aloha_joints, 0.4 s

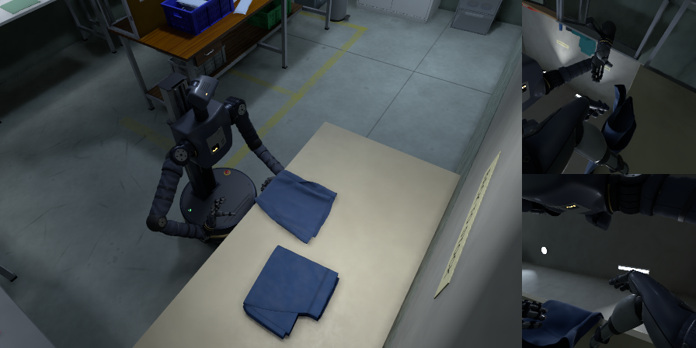R joints 48 65 -114 102 -133 -104 150, 357 -218 699, 70 64 32, -42 0 91, 96, tips 15 -11 123, 21 103 125, 3 104 125, -13 105 122, -28 103 103. L joints 7 13 -21 87 -41 65 -35, 489 7 677, 65 -49 58, 65 76 -8, 96, tips 15 10 124, 21 -104 125, 4 -104 125, -13 -105 122, -27 -100 105. Torso joints 406. Base. Camera 1153 -858 2147, -42 48 -77, 80 59 -7
[0.131, 0.219, -0.370, 1.526, -0.724, 1.142, -0.605, 1.00, 0.015, 0.010, 0.124, 0.021, -0.104, 0.125, 0.004, -0.104, 0.125, -0.013, -0.105, 0.122, -0.027, -0.100, 0.105, 0.840, 1.131, -1.987, 1.782, -2.325, -1.819, 2.613, 1.00, 0.015, -0.011, 0.123, 0.021, 0.103, 0.125, 0.003, 0.104, 0.125, -0.013, 0.105, 0.122, -0.028, 0.103, 0.103, 0.406, 0.000, 0.000, 0.000]

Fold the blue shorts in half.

[0.137, 0.216, -0.372, 1.522, -0.725, 1.139, -0.602, 0.96, 0.015, 0.005, 0.125, 0.021, -0.101, 0.126, 0.004, -0.103, 0.125, -0.013, -0.102, 0.122, -0.028, -0.101, 0.104, 0.841, 1.131, -1.987, 1.782, -2.325, -1.819, 2.613, 1.00, 0.015, -0.011, 0.124, 0.021, 0.104, 0.125, 0.004, 0.104, 0.125, -0.012, 0.105, 0.121, -0.028, 0.103, 0.103, 0.406, 0.000, 0.000, 0.000]
